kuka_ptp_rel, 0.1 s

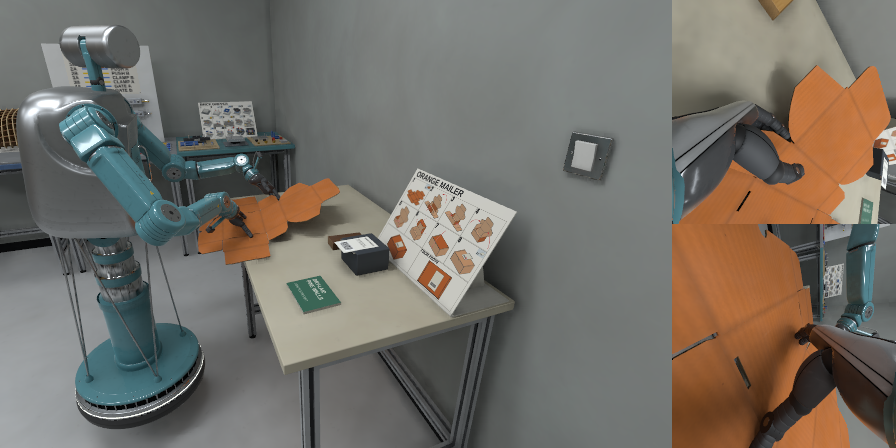R joints 39 36 -67 105 32 -33 -39, 469 -55 783, 63 4 -78, -4 100 3, 96, tips 13 -37 105, 20 131 106, 4 130 108. L joints 35 12 -10 70 61 -64 71, 602 109 852, 10 -99 -14, -60 -17 78, 46, tips 15 -17 124, 21 -76 126, 4 -78 126. Torso joints 301. Base. Camera 309 -1383 1366, 33 86 -40, 93 -36 1

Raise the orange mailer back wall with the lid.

R: SET_thumb({thumb_x 1.1, thumb_y -0.1, thumb_z -0.2})
R: SET_index({index_x 0.9, index_y -1.1, index_z 0.3})
L: PTP_REL {A1 1.37, A2 0.03, A3 -0.29, A4 -1.58, A5 0.10, A6 -1.44, A7 0.82}
L: GRIP(41.6)
L: SET_middle({middle_x 0.8, middle_y 1.0, middle_z 0.0})
